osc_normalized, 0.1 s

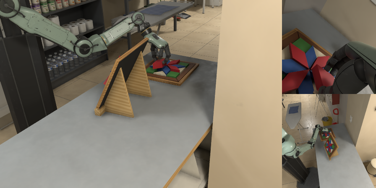R 149 729 92, 0 1 -100, 81 58 1, 36, tips 20 28 149, 30 83 150, 8 83 150, -14 51 68. Base. Camera 1542 -3 755, -80 34 -49, 42 91 -5

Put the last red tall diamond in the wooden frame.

[0.002, 0.000, -0.014, -0.006, 0.002, 0.005, 0.63, 0.000, 0.000, 0.000, 0.000, 0.000, 0.000, 0.000, 0.000, 0.000, 0.000, 0.000, 0.000, 0.000, 0.000, 0.000]
